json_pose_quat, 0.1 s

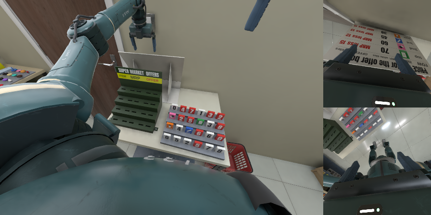R 288 -3 539, 0 0 -100, 0 -100 0, 110. L 588 542 330, 21 9 -97, 40 -91 1, 110. Base. Head 37 47. Camera 93 48 559, 55 41 -73, 60 -80 0
{"right": {"position": [0.288, -0.003, 0.539], "rotation": [0.000, -1.000, 0.000, -0.001], "gripper": 0.110}, "left": {"position": [0.588, 0.542, 0.330], "rotation": [0.021, -0.972, -0.205, -0.112], "gripper": 0.110}, "base": [0.000, 0.000, 0.000], "head": [0.642, 0.822]}

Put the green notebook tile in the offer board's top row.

{"left": {"position": [0.588, 0.541, 0.333]}, "head": [0.639, 0.820]}
